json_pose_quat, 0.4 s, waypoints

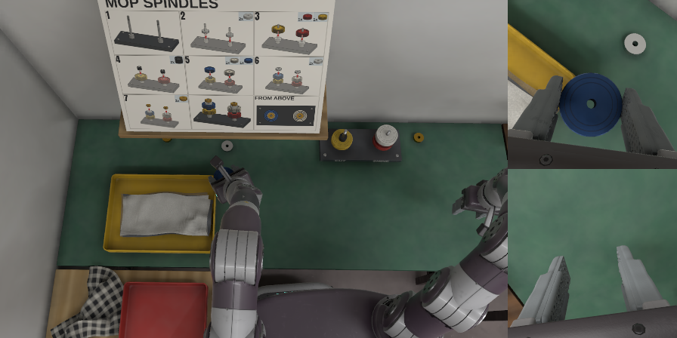R 318 -419 132, -1 0 -100, 26 96 0, 49. L 477 203 82, 55 26 -80, 40 -91 -2, 59. Base. Camera 79 144 1287, 32 -2 -95, -8 -100 -1
{"right": {"position": [0.318, -0.419, 0.132], "rotation": [0.004, -0.133, -0.991, 0.000], "gripper": 0.049}, "left": {"position": [0.477, 0.203, 0.082], "rotation": [0.074, -0.928, -0.193, -0.311], "gripper": 0.059}, "base": [0.000, 0.000, 0.000]}

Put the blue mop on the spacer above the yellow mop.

{"right": {"position": [0.319, -0.419, 0.131], "rotation": [0.004, -0.133, -0.991, -0.001]}, "left": {"position": [0.500, 0.037, 0.076], "rotation": [0.024, -0.946, -0.065, -0.318], "gripper": 0.049}}
